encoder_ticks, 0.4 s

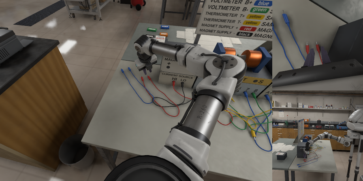R joints 31 102 -104 87 84 -72 21, 869 77 63, 30 -11 -95, 55 -79 27, 22. Torso joints 605. Base. Head 12 49. Camera 247 16 594, 65 14 -75, 21 -98 0
2406,3205,862,3036,3004,1229,2292,22,605,0,0,2048,2184,2602

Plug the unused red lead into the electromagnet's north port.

2410,3199,849,3040,2996,1244,2297,18,605,0,0,2048,2186,2600
